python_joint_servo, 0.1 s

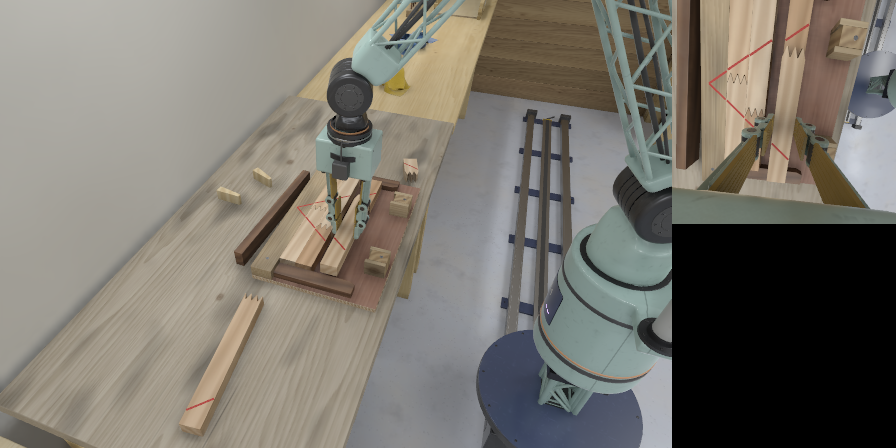R joints -15 26 116 0 38 106, 659 174 74, 0 0 -100, -100 0 0, 38. Torso joints 10. Base. Camera 412 946 786, 25 -71 -66, -94 -34 0
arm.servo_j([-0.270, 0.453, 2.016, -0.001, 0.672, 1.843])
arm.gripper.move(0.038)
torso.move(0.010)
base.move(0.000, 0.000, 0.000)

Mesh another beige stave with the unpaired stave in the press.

arm.servo_j([-0.264, 0.453, 2.019, -0.001, 0.668, 1.837])
arm.gripper.move(0.000)
